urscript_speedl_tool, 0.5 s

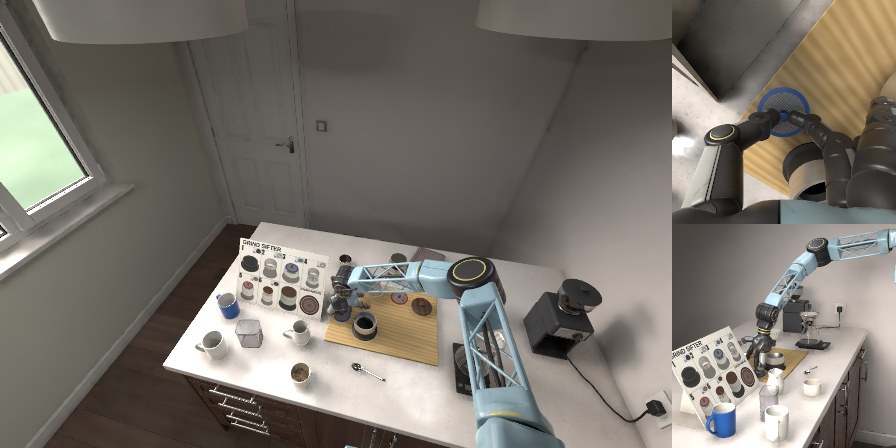R 26 1116 748, -4 98 19, 91 -5 42, 7, tips 0 -16 174, 30 115 166, 0 14 177, -30 115 166. Base. Camera 1157, 0 64 77, 100 0 0

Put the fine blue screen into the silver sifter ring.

speedl(in_tool([-0.016, 0.033, -0.157, -0.03, 0.00, 0.15]), a=5)
rq_move(255)
set_thumb([0.000, -0.007, 0.003])
set_index([0.000, -0.016, 0.012])
set_middle([0.000, 0.013, 0.009])
set_ring([0.000, -0.016, 0.012])
set_base([0.000, 0.000, 0.000])
